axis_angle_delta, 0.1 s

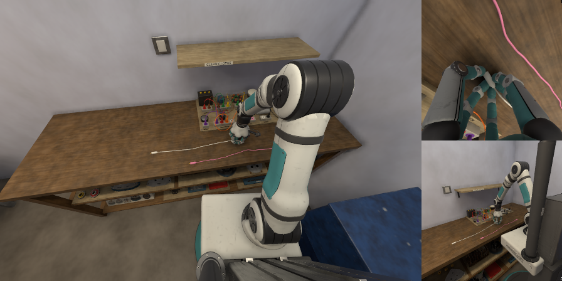R 512 9 19, 0 2 -100, -12 99 2, 25, tips 0 -33 146, 12 -3 149, 9 12 147, -9 12 146, -11 -3 149. Base. Camera 15 185 723, 58 -2 -81, -3 -100 0

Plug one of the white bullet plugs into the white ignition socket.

position: 0.0 0.0 0.9; rotation: 0.93 -0.37 -0.03 0.1; thumb: 0.0 -0.4 0.0; index: -0.6 0.1 -0.3; middle: -0.1 -0.1 -0.1; ring: 0.0 -0.1 0.0; little: 0.3 0.0 -0.2
